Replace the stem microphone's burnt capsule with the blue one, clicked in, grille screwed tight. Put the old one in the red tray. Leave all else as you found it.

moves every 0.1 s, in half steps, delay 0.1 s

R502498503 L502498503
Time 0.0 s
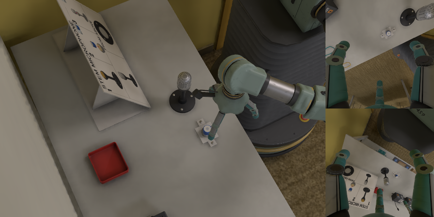C565 R551827516500600500545500411142t500418647i571541647m429541647e516795570 L552849407500600500454500589142t500582647i571459647m429459647e619808395

B500503496
B501511487
B503522475
B504533462
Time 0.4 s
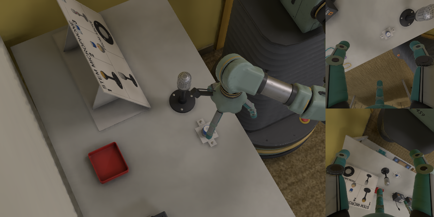C565 R552827517500600500543500410142t500418647i571541647m429541647e517795571 L550849407500600500457500590142t500582647i571459647m429459647e618808394

L503500491 B505542450
B507551440
R503498498 B509557433
B510562428
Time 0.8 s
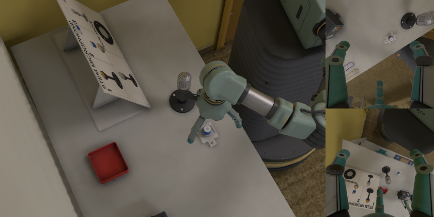C565 R557827510500600500529500404142t500418647i571541647m429541647e529795569 L538849401500600500471500596142t500582647i571459647m429459647e605808381

B510564424
B510564423
B510562426
B509559431
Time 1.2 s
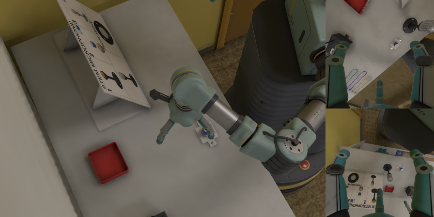C565 R561827500500600500508500400142t500418647i571541647m429541647e547795565 L520849398500600500492500600142t500582647i571459647m429459647e581808364

B508554437
B507546445
B505537456
B503527469
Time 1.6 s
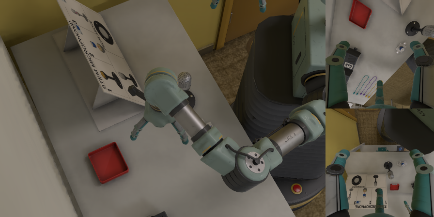C565 R563827491500600500490500400142t500418647i571541647m429541647e561795557 L504850398500600500509500600142t500582647i571459647m429459647e557808354

B501516482
hold
L505496504
hold
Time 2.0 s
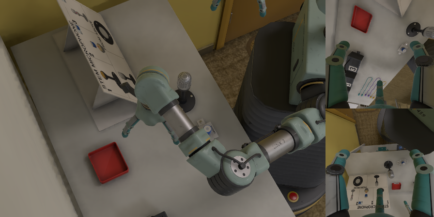C565 R563827489500600500486500401142t500418647i571541647m429541647e566795554 L501849399500600500514500599142t500582647i571459647m429459647e549808351

hold
hold
hold
hold
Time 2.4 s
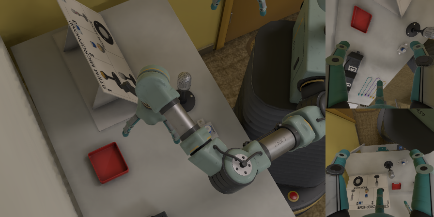C565 R563827489500600500486500401142t500418647i571541647m429541647e565795554 L501849399500600500514500599142t500582647i571459647m429459647e549808351

hold
hold
R490510490500502500500t500507500i494497500m506497500 L503502505500492500500t500493500i494503500m506503500
R473524472500504500500t500512500i490494500m510494500 L505508507500482500500t500488500i489506500m511506500
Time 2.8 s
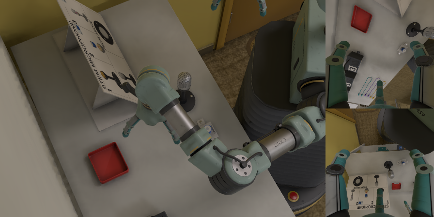C565 R563827489500600500486500401142t500418647i571541647m429541647e565795554 L501849399500600500514500599142t500582647i571459647m429459647e549808351

R451542451500508500500t500511500i490494500m510494500 L505514511500470500500t500489500i490506500m510506500
R437554434500510500500t500509499i491495499m509495499 L506518513500464500500t500491500i491506500m509506500
R427564427500512500500t500506500i491495500m509495500 L507516514500464500500t500494500i491506500m509506500
R425566423498512501500t500505500i490495500m510495500 L508512511498468501500t500495500i490506500m510506500
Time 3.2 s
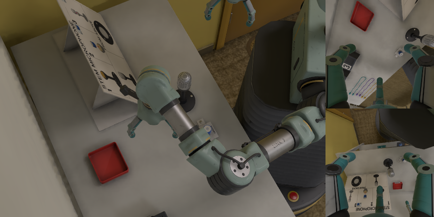C565 R555834481501600500482500402118t500432647i558533647m442533647e560798548 L501852400500600500498500600119t500568647i558467647m442467647e548810351

R425568423500512503500t500505500i490494500m510494500 L507506507498460501500t500495500i490505500m510505500
R424568422500512503500t500507500i490494500m510494500 L506500505500444500500t500493500i490505500m510505500
R424568422500512503500t500508500i490494500m510494500 L505498504500416500500t500492500i490505500m510505500
R424566422498512501500t500508500i490494500m509494500 L502498503501392502500t500492500i490506500m510506500
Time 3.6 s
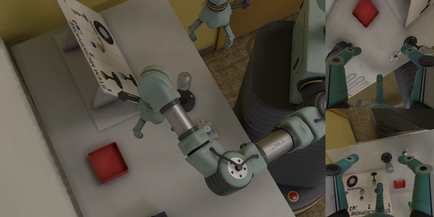C565 R542846468501600500475500403096t500440647i546527647m454527647e552805536 L502853401500600500472500596096t500561647i546473647m454473647e548812351

R425566423498512501500t500508500i496498500m504498500 L501498502500376500500t500492500i496503500m504502500
R428562428498510501500t500508500i496498500m504498500 L503496500500370500500t500492500i496503500m504503500
R442552441500508503500t500509500 L503496500500368500500t500491500
R458538456500506503500t500499500i498498500 L504496502500370500500t500501500m502501500e486524507
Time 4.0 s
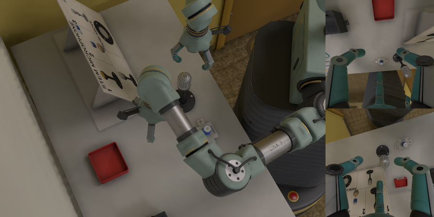C565 R530857455501600500469500405079t500450647i539523647m460523647e546811523 L502853401500600500418500557079t500551647i540477647m460477647e547815351

R476522476t500508499i487492497m513492497 L505498504500386500500t500493498i487507497m513507497
Rt500504500i500499500m501499500 L505498504500408500500t500496500i499500500m501500500
Rt500509499i492496498m508495498 L502498503500440500500t500491499i492504498m508505498
Rt500501500i506504501m494503501 Lt500499501i506497501m494497501
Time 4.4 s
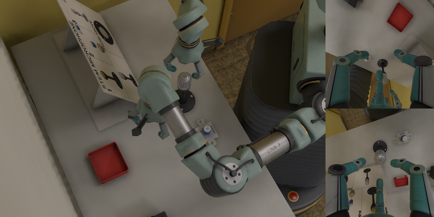C565 R525861450500600500467500406064t500456646i533519646m467519646e544814517 L502854401500600500400500498065t500544646i533481646m467481646e545818351

Rt500499500
Li506497501
Lt500501500
Rm499501500
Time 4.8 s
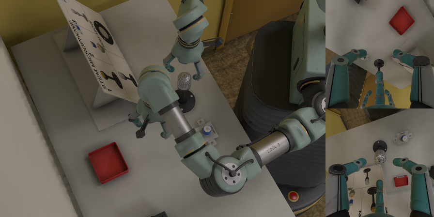C565 R525861450500600500467500406071t500456646i538522647m462521647e544815517 L502854401500600500401500489071t500544647i538479647m462478647e545819351

L504496502
hold
R504496502 L507494503
R505494504 L508494504
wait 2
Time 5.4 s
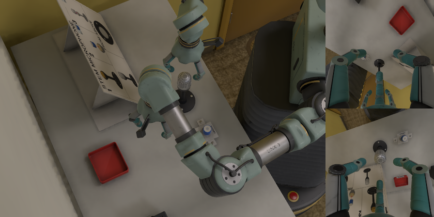C565 R525861451500600500467500406072t500456646i538522647m462522646e544814517 L502853402500600500401500490072t500544647i538478647m462478647e545818351

hold
hold
R503520500500508500500t500505500i496497500m504498500 L501496502
R502544499500516500500
R502568499500522500500t500505500i496497500m504498500
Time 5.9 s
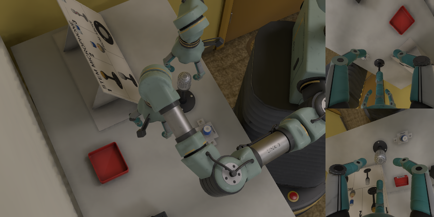C565 R525862451500600500465500406068t500458646i536521647m463521647e544815517 L502853402500600500401500490072t500544647i538478647m462478647e545818351

R502576499500524500500t500505500i496498500m504497500
R503574500t500504500i496498500m504497500
R503568500t500508498i489494497m510494497
R503560500t500501500i498499500m502499500
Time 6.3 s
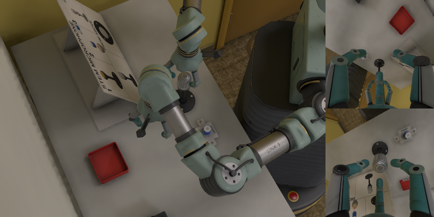C565 R525874450500600500454500411057t500464646i532518647m468518647e542824518 L502853402500600500401500490072t500544647i538478647m462478647e545818351

R503552500t500507499i491495498m509495498
R504534502t500498501i503502501m497502501
Ri503502501
Rt500496501m495503501
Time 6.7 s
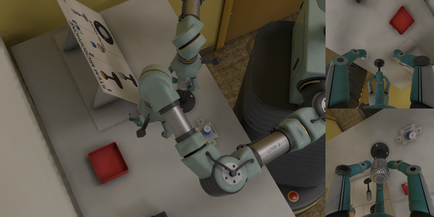C565 R525883450500600500454500411047t500468646i526515646m473515646e541830518 L502853402500600500401500490072t500544647i538478647m462478647e545818351

Rt500504501i497498501m503499501
Rt500511500i491495500m509495500
Rm510494500
R501498502t500509497i488493496m511493496
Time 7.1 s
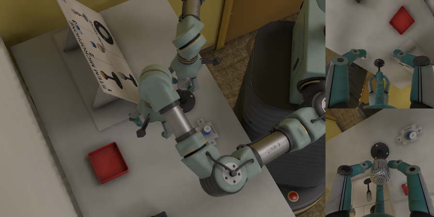C565 R525883450500600500454500411041t500473647i525514647m474515647e541831518 L502853402500600500401500490072t500544647i538478647m462478647e545818351

Rt500517492i477487488m523487488
Rt500523488i470483481m530482481
Rm529483482
Rt500521490i472485484m527484484
Rt500525487i468483479m531481480
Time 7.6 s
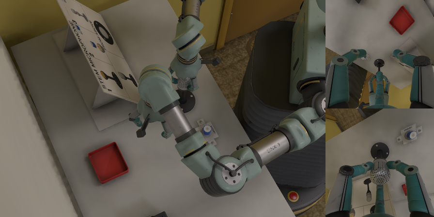C565 R525883450500600500454500411036t500475645i523513646m477514646e541831518 L502853402500600500401500490072t500544647i538478647m462478647e545818351

Rt500528484i464481474m535479475
Rt500529483i462480472m537478473
hold
Rt500530483i462479471m537477472
hold
hold
R502494499
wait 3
R503494500498486501500
R503494500498468501500
R503494500500442500500
R500494500500420500500
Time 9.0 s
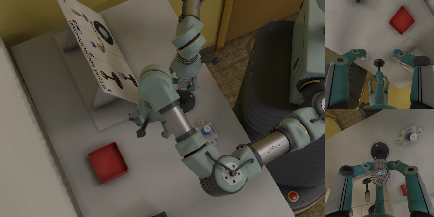C565 R525883450500600500460500408036t500475645i522514646m476513646e541831519 L502853402500600500401500490072t500544647i538478647m462478647e545818351

R500494500500396500500i465477472m541481471e502480496
R498492501498378501500i468474473m543485471
R498492501498368501500i470472474m544488472
R500492500498362501500
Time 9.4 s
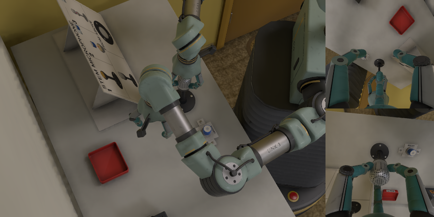C565 R526883450500600500509500400036t500475645i517517645m473508645e542828518 L502853402500600500401500490072t500544647i538478647m462478647e545818351

R502492499498362501500
R504494499500362500500
R504494499500362500500t500529484i465475472m539483473
R506494501501362502500
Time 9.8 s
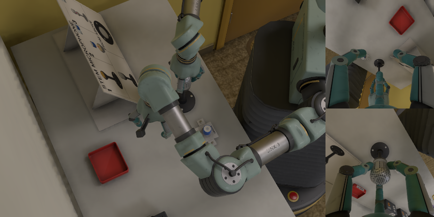C565 R525883450500600500576500435036t500475645i523514646m477513646e542823519 L502853402500600500401500490072t500544647i538478647m462478647e545818351

R506492501498362501500
R506494501498364501500
R504494502500364500500
R505492504500364500500e502490496
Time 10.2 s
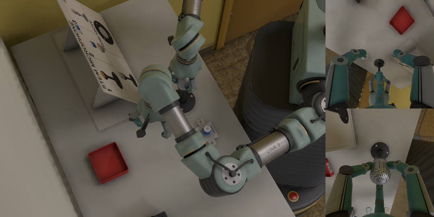C565 R525883450500600500600500507036t500475645i523513646m477512646e543819518 L502853402500600500401500490072t500544647i538478647m462478647e545818351

R505492504500364500500e503488498
R505494504500364500500
R505492504498364501500
R505492504498364501500
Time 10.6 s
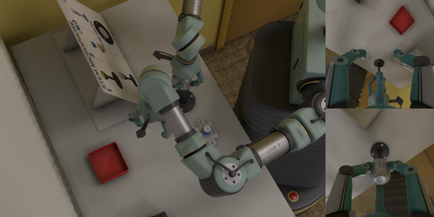C565 R525883450500600500567500575036t500475645i523513646m477512646e544817517 L502853402500600500401500490072t500544647i538478647m462478647e545818351

R502492503500364500500t500529483i463476471m538484473
R502492503500364500500
R502492503500364500500
R502492503498364501500
